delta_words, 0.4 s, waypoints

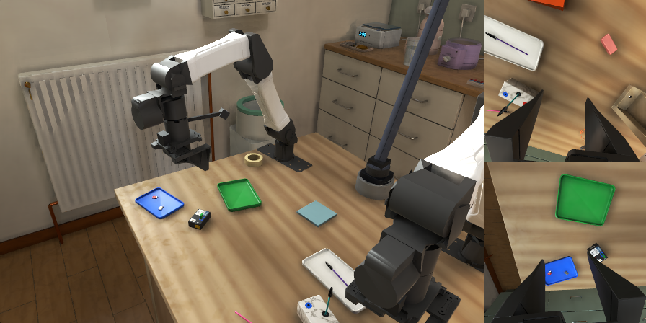R -119 500 847, 6 100 0, 64 -4 -77, 75. L 264 508 397, 5 100 5, 69 0 -72, 75. Camera 617, 0 51 86, 100 0 0

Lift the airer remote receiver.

R left 1 down 5 near 5 tipnear 1 ccw 1 tipleft 1 close 5
